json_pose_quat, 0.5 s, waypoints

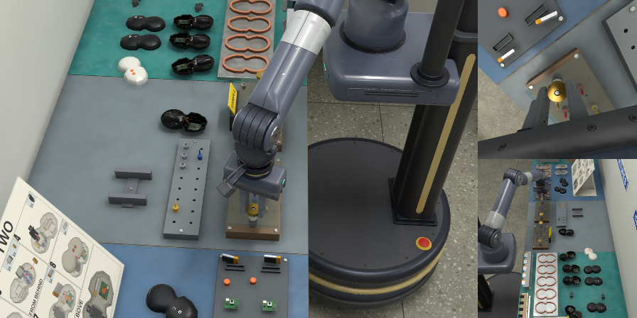R 332 544 878, 0 0 -100, 95 -32 0, 25. Base. Camera 318 1344 1902, 4 -67 -74, -100 -6 0
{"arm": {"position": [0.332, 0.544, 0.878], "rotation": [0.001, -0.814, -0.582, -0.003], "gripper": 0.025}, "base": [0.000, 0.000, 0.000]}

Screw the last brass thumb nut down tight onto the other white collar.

{"arm": {"rotation": [0.002, -0.802, -0.597, -0.003], "gripper": 0.040}}
